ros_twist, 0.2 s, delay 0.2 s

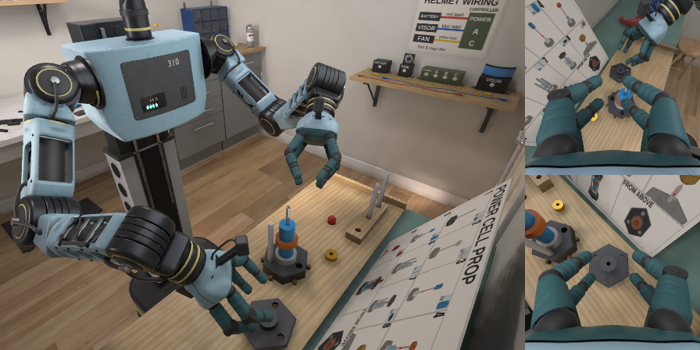R 614 -207 105, 45 48 -75, 73 -68 0, 52, tips 19 -34 131, 19 34 131, -19 34 131, -19 -34 131. L 580 -4 234, 34 -73 -60, -91 -42 0, 26, tips 19 21 131, 19 -21 131, -19 -21 131, -19 21 131. Base. Camera 814 -416 553, -54 63 -56, 76 65 -1

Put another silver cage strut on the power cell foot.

right_twist: {linear: {x: 0.000, y: 0.002, z: 0.001}, angular: {x: 0.00, y: 0.00, z: 0.00}}
right_gripper: {position: 0.052}
right_thumb: {thumb_x: 0.000, thumb_y: 0.000, thumb_z: 0.000}
right_index: {index_x: 0.000, index_y: 0.000, index_z: 0.000}
right_middle: {middle_x: 0.000, middle_y: 0.000, middle_z: 0.000}
right_ring: {ring_x: 0.000, ring_y: 0.000, ring_z: 0.000}
left_twist: {linear: {x: 0.030, y: 0.127, z: -0.017}, angular: {x: 0.00, y: -0.01, z: 0.71}}
left_gripper: {position: 0.028}
left_thumb: {thumb_x: 0.000, thumb_y: 0.000, thumb_z: 0.000}
left_index: {index_x: 0.000, index_y: 0.000, index_z: 0.000}
left_middle: {middle_x: 0.000, middle_y: 0.000, middle_z: 0.000}
left_ring: {ring_x: 0.000, ring_y: 0.000, ring_z: 0.000}
cmd_vel: {linear: {x: 0.000, y: 0.000}, angular: {z: 0.00}}
